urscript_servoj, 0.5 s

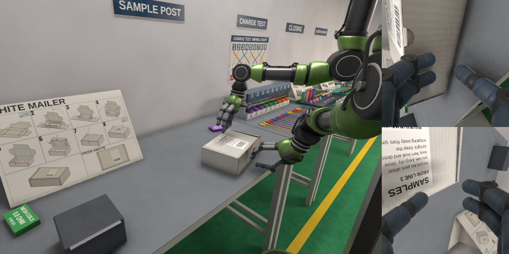R joints -6 -6 95 8 -82 -81, 450 -67 132, 12 74 -66, -3 67 75, 39, tips 0 -29 146, 12 27 147, -12 27 147. L joints -76 -14 82 -20 -65 84, 296 -27 41, 85 0 -52, -52 -1 -85, 20, tips 0 18 145, 12 -20 147, -12 -18 147. Torso joints 829. Base. Camera 201 674 432, 44 -82 -37, -88 -47 0
servoj([-0.1026, -0.0986, 1.6586, 0.1316, -1.4375, -1.4140]) # right
rq_move(177) # right
set_thumb([0.000, -0.029, 0.146]) # right
set_index([0.012, 0.027, 0.147]) # right
set_middle([-0.012, 0.027, 0.147]) # right
servoj([-1.3275, -0.2365, 1.4353, -0.3463, -1.1362, 1.4658]) # left
rq_move(214) # left
set_thumb([0.000, 0.018, 0.145]) # left
set_index([0.012, -0.020, 0.147]) # left
set_middle([-0.012, -0.018, 0.147]) # left
set_torso([0.829])
set_base([0.000, 0.000, 0.0000])

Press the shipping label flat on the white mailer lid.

servoj([-0.1209, -0.0664, 1.5755, 0.1423, -1.4590, -1.2816]) # right
rq_move(175) # right
set_index([0.012, 0.028, 0.147]) # right
set_middle([-0.012, 0.028, 0.147]) # right
servoj([-1.2799, -0.2408, 1.4407, -0.3323, -1.1075, 1.3434]) # left
rq_move(215) # left
set_thumb([0.000, 0.019, 0.145]) # left
set_index([0.012, -0.018, 0.147]) # left
set_middle([-0.012, -0.018, 0.146]) # left
